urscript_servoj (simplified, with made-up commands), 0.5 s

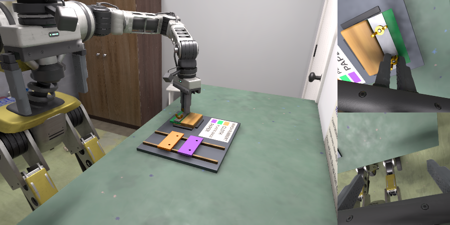R joints 114 57 -94 122 -70 97 -114, 346 -207 244, 0 0 -100, 0 -100 0, 110. L joints 80 65 -95 116 -100 80 109, 381 270 47, 0 0 -100, -84 55 0, 11. Torso joints 376. Base. Camera 723 -470 397, -44 80 -41, 87 49 0
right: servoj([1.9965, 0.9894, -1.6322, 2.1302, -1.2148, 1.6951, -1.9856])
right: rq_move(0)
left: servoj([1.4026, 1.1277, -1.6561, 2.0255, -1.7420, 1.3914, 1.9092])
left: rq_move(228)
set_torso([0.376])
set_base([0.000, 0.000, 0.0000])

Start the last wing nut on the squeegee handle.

right: servoj([1.9977, 0.9883, -1.6313, 2.1279, -1.2130, 1.6969, -1.9862])
left: servoj([1.4304, 1.1263, -1.6892, 2.0255, -1.7353, 1.3791, 1.2747])
left: rq_move(255)
set_torso([0.375])
set_base([0.000, 0.000, -0.0001])
